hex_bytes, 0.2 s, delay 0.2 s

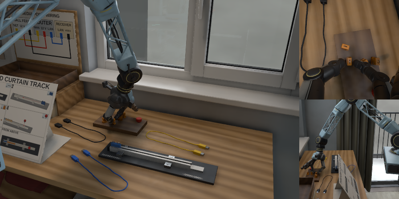R -151 616 1129, -29 92 28, 58 -7 81, 17, tips 0 -22 176, 30 125 157, 0 19 178, -30 122 160. Camera 666, 1 42 91, 100 -1 0

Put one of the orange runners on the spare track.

800801800800800800F3E8008138008008008008007DA801800800800
